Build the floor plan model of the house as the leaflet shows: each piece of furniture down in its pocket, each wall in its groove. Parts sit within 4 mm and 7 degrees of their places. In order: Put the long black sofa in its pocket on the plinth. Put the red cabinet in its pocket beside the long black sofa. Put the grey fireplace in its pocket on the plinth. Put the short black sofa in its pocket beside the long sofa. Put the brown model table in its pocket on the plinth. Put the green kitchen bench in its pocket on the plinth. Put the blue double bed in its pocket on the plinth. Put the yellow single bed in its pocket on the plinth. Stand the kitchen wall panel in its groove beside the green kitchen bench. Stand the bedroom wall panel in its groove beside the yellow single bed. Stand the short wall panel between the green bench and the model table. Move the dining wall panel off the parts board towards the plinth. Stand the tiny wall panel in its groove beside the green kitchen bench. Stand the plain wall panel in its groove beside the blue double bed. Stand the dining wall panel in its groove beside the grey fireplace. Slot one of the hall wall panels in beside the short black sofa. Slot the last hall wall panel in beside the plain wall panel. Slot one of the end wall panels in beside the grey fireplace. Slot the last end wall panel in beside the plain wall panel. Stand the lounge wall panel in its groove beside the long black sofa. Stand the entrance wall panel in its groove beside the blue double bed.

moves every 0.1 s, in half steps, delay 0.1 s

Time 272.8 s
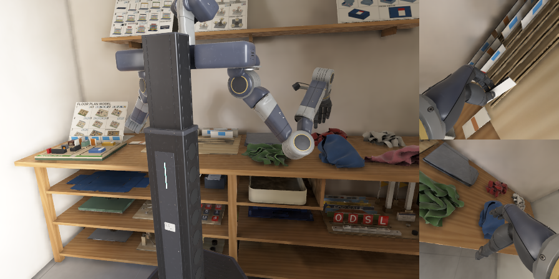C514 R618557540500600500542500591096t515488623i521606624m504606625r487607622l472604602e577563477 L434581669489598483460480410000t515462624i523447625m505447625r490457556l478458551e401560591

hold
hold
B497506504
B491516512
B485528519
B480538526
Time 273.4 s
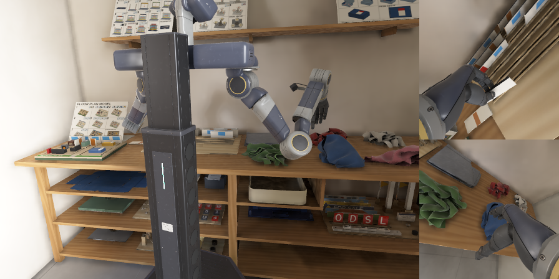C514 R613558543499600500540501592096t515488623i521606624m504606625r487607622l472604602e574563479 L426581668489598483462480409000t515462624i523447625m505447625r490457556l478458551e396560589

B475545532
B472550536
B470553537
B470553538
B471551537
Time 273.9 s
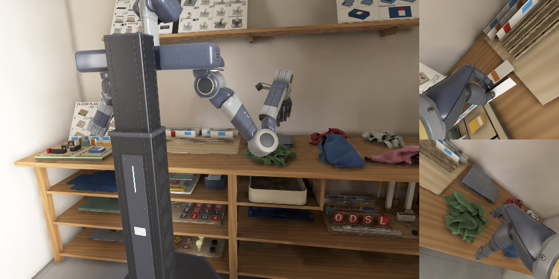C514 R576557557500600500527500596096t515488623i521606624m504606625r487607622l472604602e548563488 L373581656492598482475480405000t515462624i523447625m505447625r490457556l478458551e358560576

B474546533
B478539528
B484531522
B489521514
B495509506
